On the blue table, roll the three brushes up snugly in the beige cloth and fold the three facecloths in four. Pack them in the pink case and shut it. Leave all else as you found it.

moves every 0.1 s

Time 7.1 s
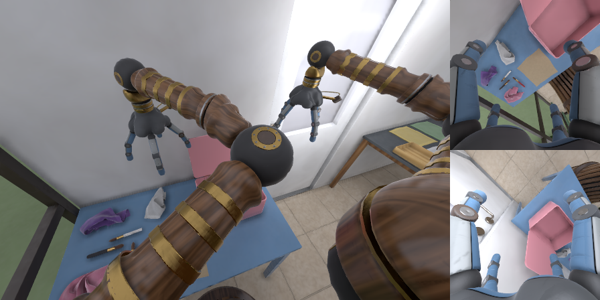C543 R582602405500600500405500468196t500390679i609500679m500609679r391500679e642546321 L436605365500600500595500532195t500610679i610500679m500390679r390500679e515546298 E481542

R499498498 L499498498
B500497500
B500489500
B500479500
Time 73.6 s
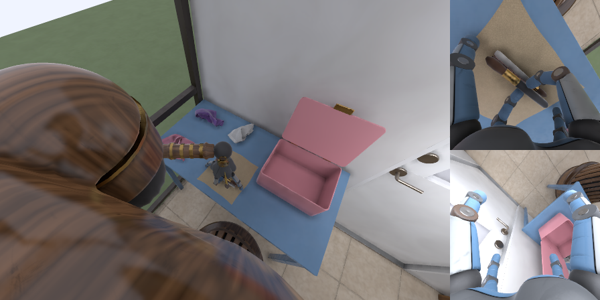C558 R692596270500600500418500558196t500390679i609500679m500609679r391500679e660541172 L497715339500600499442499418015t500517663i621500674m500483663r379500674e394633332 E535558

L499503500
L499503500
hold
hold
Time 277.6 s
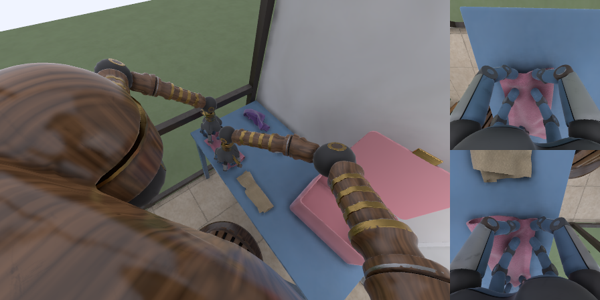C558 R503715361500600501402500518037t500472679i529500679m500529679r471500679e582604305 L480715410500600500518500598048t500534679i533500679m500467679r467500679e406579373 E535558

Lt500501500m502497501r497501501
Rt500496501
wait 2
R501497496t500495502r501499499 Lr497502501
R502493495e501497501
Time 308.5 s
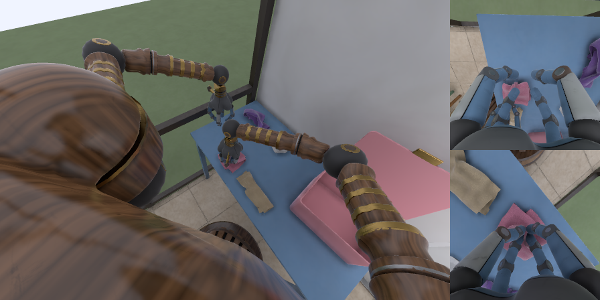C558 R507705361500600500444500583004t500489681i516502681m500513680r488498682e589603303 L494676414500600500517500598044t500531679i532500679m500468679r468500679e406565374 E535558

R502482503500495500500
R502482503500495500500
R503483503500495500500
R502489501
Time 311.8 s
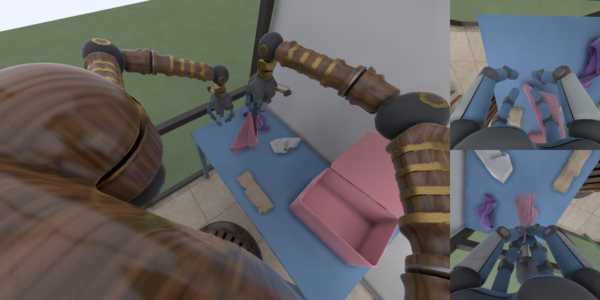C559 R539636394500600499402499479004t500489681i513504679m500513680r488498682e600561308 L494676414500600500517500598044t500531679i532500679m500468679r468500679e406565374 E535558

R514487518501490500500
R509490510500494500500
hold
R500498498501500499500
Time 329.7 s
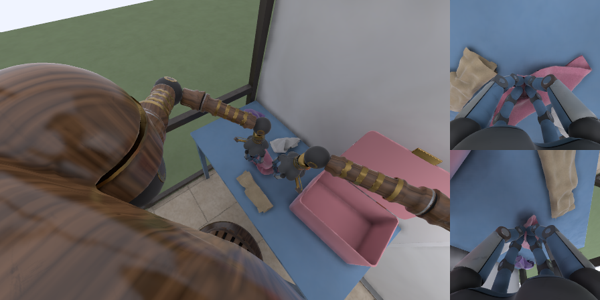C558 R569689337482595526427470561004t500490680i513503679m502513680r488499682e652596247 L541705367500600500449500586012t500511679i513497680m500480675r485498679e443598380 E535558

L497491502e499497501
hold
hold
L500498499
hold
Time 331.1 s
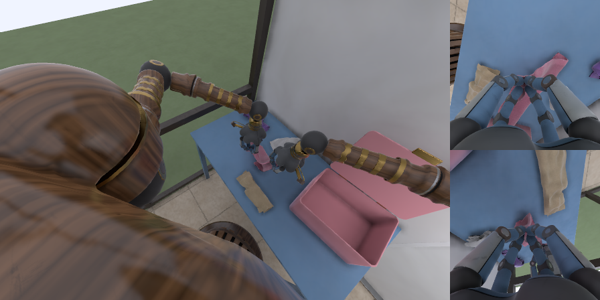C558 R564677339486597520417477552004t500490680i513503679m502513680r488499682e650584259 L535689373500600500467500594012t500511679i513496679m500480675r485498679e435584383 E535558

R492478503498494497500 L492474509500508501500
R492478503498494496500 L492474509500508501500
R491478503498493496500 L492474508500509500500e494481502
R490478503498494497500 L489475508500508500500
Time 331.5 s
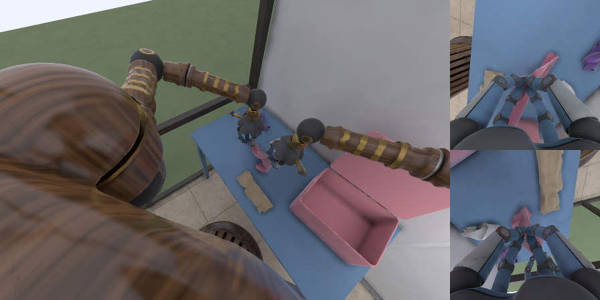C558 R560667341490598515411484543004t500490680i513503679m501513680r488499682e647575267 L531677378500600500481500598011t500511679i513496679m500480675r485498679e431575383 E535558

R488478503497495497500 L487475507500507500500
R487479504496494497500 L487475506500507500500
R486479504496494497500e486484521 L487475507500507500500
R487479504497494497500 L487476506500507501500
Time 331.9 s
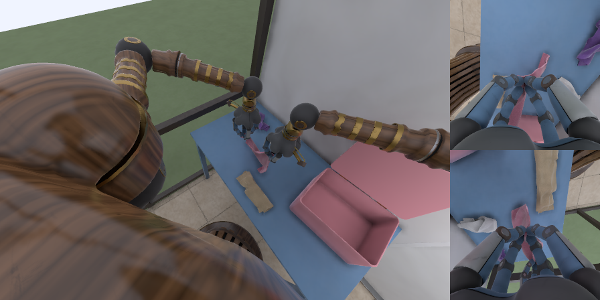C558 R554658343493599509407490535004t500490680i513504679m501513680r488499682e642568276 L525666382500600500492500600011t500511679i513496679m500480675r485498679e424567382 E535558

R487478504497495497500 L487475506500507501500
R487479504496495497500 L487475505500507500500r512502494
R487479504496494497500 L487476505500507500500e489484497
R487479503497494497500 L487476506500507500500
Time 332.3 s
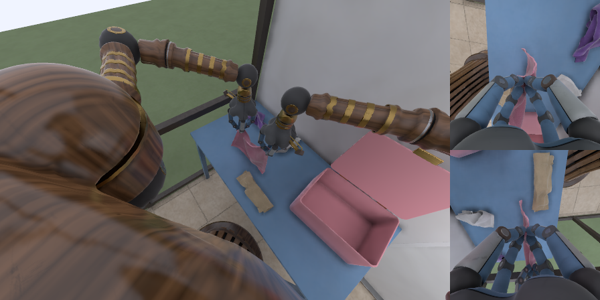C558 R549649345497600503404497528004t500490680i513503679m501513680r488498681e635562284 L519656385500600500503500600011t500511679i513496679m499480675r485498679e418559380 E535558

R488481503497495497500 L488477506500506500500
R492488501 L492485502
L498494500500501501500
R501498498
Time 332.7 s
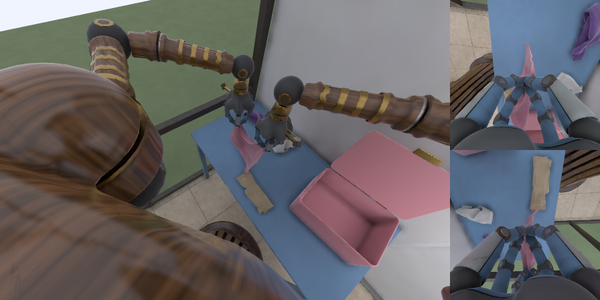C558 R546644346500600500403500523004t500490681i513503679m501513680r488498681e632559288 L516650387500600500509500600011t500511679i512495679m499480675r485498679e415555379 E535558

hold
L500498498
hold
hold
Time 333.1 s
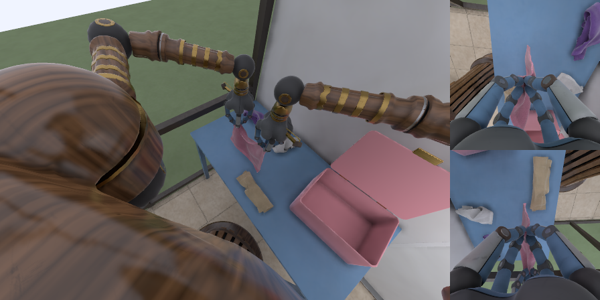C558 R545644346500600500403500523004t500490681i513503679m501513680r488498681e631559288 L516651387500600500509500600011t500511679i512495679m499480675r485498679e415555379 E535558

hold
hold
hold
hold
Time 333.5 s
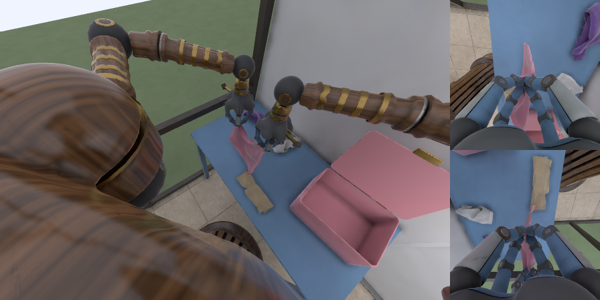C558 R546644346500600500403500523004t500490681i513503679m501513680r488498681e631559288 L516651387500600500509500600011t500511679i512495679m499480675r485498679e415555379 E535558

hold
hold
hold
hold
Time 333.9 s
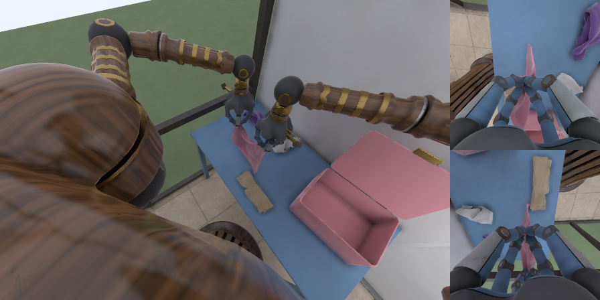C558 R546644346500600500403500523004t500490681i513503679m501513680r488498681e631559288 L516651387500600500509500600011t500511679i512495679m499480675r485498679e415555379 E535558

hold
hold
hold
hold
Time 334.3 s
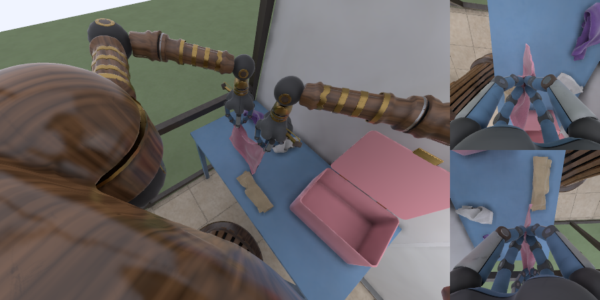C558 R546644346500600500403500523004t500490681i513503679m501513680r488498681e631559288 L516651387500600500509500600011t500511679i512495679m499480675r485498679e415555379 E535558

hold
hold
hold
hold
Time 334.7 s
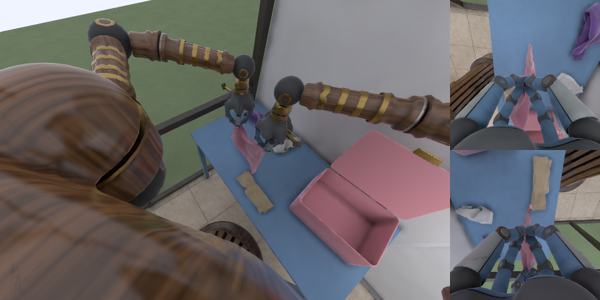C558 R546644346500600500403500523004t500490681i513503679m501513680r488498681e631559288 L516651387500600500509500600011t500511679i512495679m499480675r485498679e415555379 E535558

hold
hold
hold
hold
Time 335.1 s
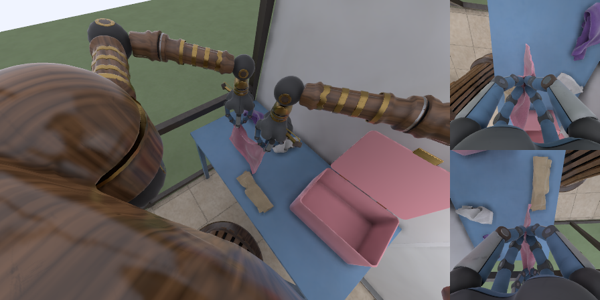C558 R546644346500600500403500523004t500490681i513503679m501513680r488498681e631559288 L516651387500600500509500600011t500511679i512495679m499480675r485498679e415555379 E535558

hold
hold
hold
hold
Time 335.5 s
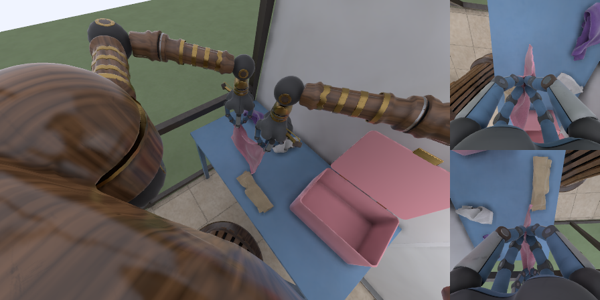C558 R546644346500600500403500523004t500490681i513503679m501513680r488498681e631559288 L516651387500600500509500600011t500511679i512495679m499480675r485498679e415555379 E535558

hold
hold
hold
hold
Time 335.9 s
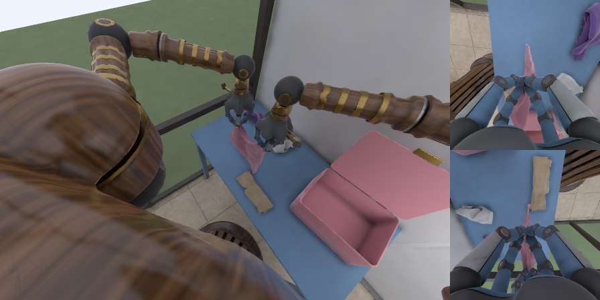C558 R546644346500600500403500523004t500490681i513503679m501513680r488498681e631559288 L516651387500600500509500600011t500511679i512495679m499480675r485498679e415555379 E535558

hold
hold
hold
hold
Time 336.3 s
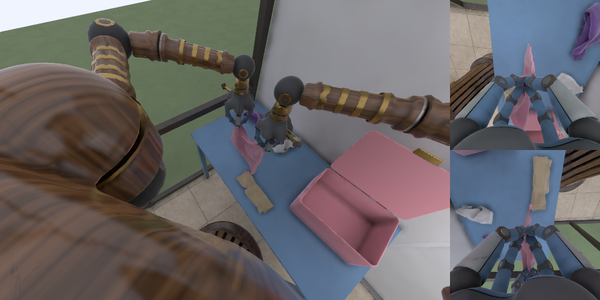C558 R546644346500600500403500523004t500490681i513503679m501513680r488498681e631559288 L516651387500600500509500600011t500511679i512495679m499480675r485498679e415555379 E535558

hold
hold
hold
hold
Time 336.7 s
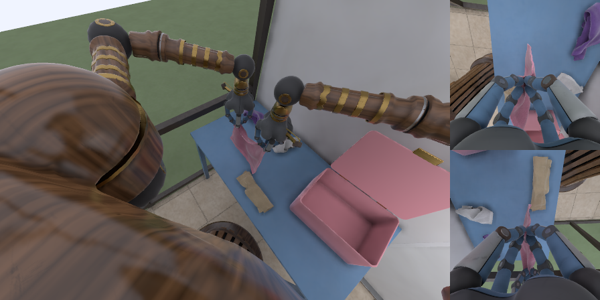C558 R546644346500600500403500523004t500490681i513503679m501513680r488498681e631559288 L516651387500600500509500600011t500511679i512495679m499480675r485498679e415555379 E535558

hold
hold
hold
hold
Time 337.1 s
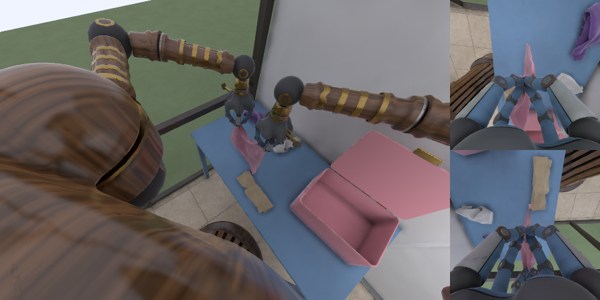C558 R546644346500600500403500523004t500490681i513503679m501513680r488498681e631559288 L516651387500600500509500600011t500511679i512495679m499480675r485498679e415555379 E535558

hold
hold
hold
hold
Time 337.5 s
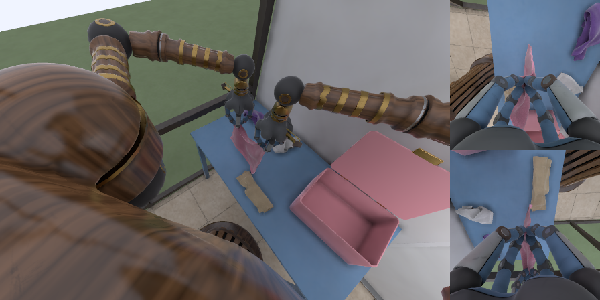C558 R546644346500600500403500523004t500490681i513503679m501513680r488498681e631559288 L516651387500600500509500600011t500511679i512495679m499480675r485498679e415555379 E535558

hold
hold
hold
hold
